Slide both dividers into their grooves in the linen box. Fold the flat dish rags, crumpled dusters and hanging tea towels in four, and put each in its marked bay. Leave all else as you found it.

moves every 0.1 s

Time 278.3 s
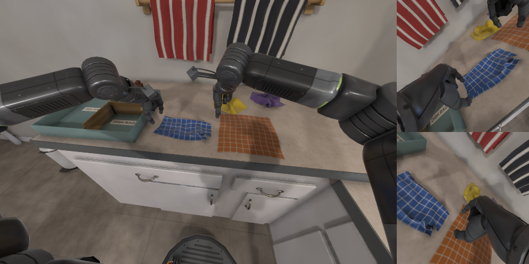C544 R519579359500600498502502600031t515515624i515579625m507544575r490540566l479539559e588541299 L459581353503600506468507405029t515484625i515422626m506456575r490460566l478461559e382543288 E508542

R505489474503496500500t500499500 L474493508493497503500
R504492480502497500500 L480494507495497502500
R502496488 L490496503t500501500
R502497494 L496498501499499501500
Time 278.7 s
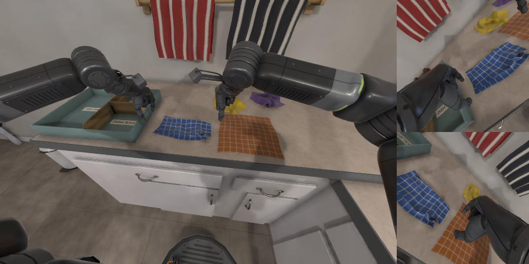C544 R520577353500600500499500600032t515514624i515579625m507544575r490540566l479539559e593540296 L452579356501600500471500404031t515485625i515421626m506456575r490460566l478461559e381543287 E508542

L500499499
R501499499
hold
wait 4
R500499500 L501499499503500499500t500499500
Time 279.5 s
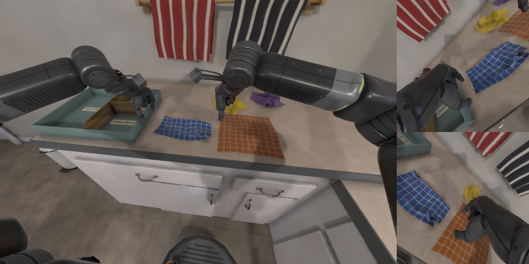C544 R520577352500600500499500600032t515514624i515579625m507544575r490540566l479539559e593540296 L451579356500600500471500404032t515486625i515421626m506456575r490460566l478461559e381543287 E508542

R499499502t500501500i500499500 L500499499506499498500t500497500i500503500
R497500503501501500500 L499500498509498498500t500494499i500506499m500500499r500500499
R496501503501502500500 L499501498512498497500t500498500i500502500m500500499r499500500
R496503504 L499503498513498497500t500496499i500504499r500500499
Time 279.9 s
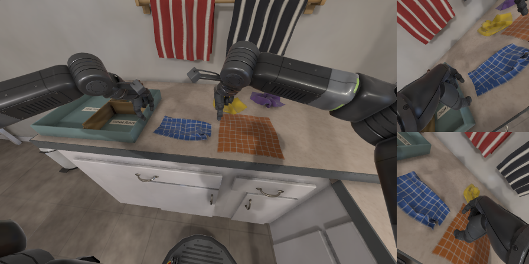C544 R519577354500600500499500600031t515515625i515578625m507544575r490540566l479539559e592540297 L451579356502600508472509404026t515482624i515425625m506456574r490460566l478461559e378545283 E508542

R496504505500502500500t500501500i500499500 L499505499514497496500t501486498i501514498m500500498r500500498l501500498
R496506505500502500500t500505499i500495499m500500499r500500499 L499506499513497497500t500496500i500504500m500500501r501500500l501500500
R496507504500502500500t500502500i500498500m499500500r500500501 L500508500512498497500t500493499i500506499m499500500r500499500
R497508504501502500500t500505500i500496500m500500499r500499500 L500509501511498497500t501483496i502516496m500500498r500499498l500500499
